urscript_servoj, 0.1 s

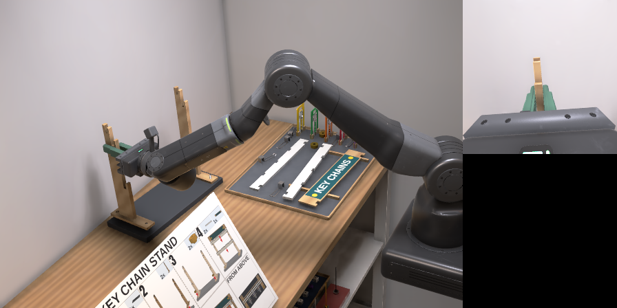R joints -28 62 55 52 -44 -45, 860 242 256, 99 -9 5, -9 -100 -1, 12. Torso joints 489. Base. Camera -242 1352 1107, 47 -72 -51, -86 -51 -8
servoj([-0.4878, 1.0757, 0.9575, 0.9150, -0.7609, -0.7819])
rq_move(228)
set_torso([0.489])
set_base([0.000, 0.000, 0.0000])

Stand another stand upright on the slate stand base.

servoj([-0.4888, 1.0842, 0.9576, 0.9089, -0.7669, -0.7731])
rq_move(255)
set_base([0.000, 0.000, 0.0001])
